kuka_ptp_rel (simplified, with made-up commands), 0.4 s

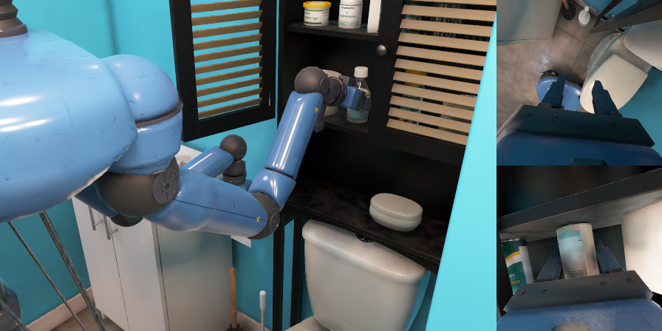R joints -5 47 94 -13 -77 8, 796 -195 1200, 90 -13 -42, 14 99 0, 57. L joints -16 30 80 0 -110 -147, 585 66 853, 0 0 -100, 29 -96 0, 52. Torso joints 630. Camera -233 -682 1576, 68 58 -45, 64 -77 -2

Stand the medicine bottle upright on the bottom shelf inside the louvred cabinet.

R: PTP_REL {A1 0.01, A2 -0.08, A3 -0.12, A4 0.00, A5 0.15, A6 0.07}
R: GRIP(70.4)
L: PTP_REL {A1 0.00, A2 0.05, A3 -0.12, A4 0.00, A5 0.05, A6 0.00}
